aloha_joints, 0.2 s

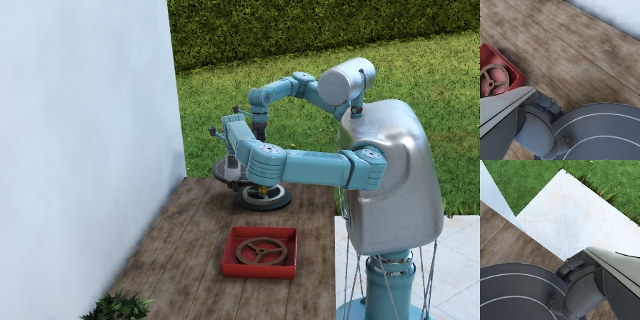R joints 125 45 -96 112 -73 87 -17, 498 -136 116, 8 67 -74, -8 -73 -68, 20, tips 15 30 123, 24 65 125, 6 64 125. L joints 121 32 -93 100 106 -88 152, 521 75 117, -6 -67 -74, -8 -73 67, 19, tips 14 -31 123, 24 -66 125, 6 -64 125. Torso joints 161. Base. Camera 208 1507 800, 19 -90 -38, -98 -18 -6
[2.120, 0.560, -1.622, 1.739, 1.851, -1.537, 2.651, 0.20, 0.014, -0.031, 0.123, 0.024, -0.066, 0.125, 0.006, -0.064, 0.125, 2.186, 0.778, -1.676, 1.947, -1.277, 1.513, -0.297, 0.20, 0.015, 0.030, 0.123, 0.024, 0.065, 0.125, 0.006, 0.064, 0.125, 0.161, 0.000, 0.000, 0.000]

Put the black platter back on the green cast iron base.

[2.130, 0.635, -1.609, 1.898, 1.869, -1.544, 2.682, 0.04, 0.018, -0.052, 0.115, 0.022, -0.055, 0.122, 0.005, -0.053, 0.120, 2.224, 0.800, -1.672, 2.139, -1.255, 1.489, -0.088, 0.05, 0.017, 0.052, 0.116, 0.022, 0.053, 0.121, 0.005, 0.053, 0.120, 0.160, 0.000, 0.000, 0.000]
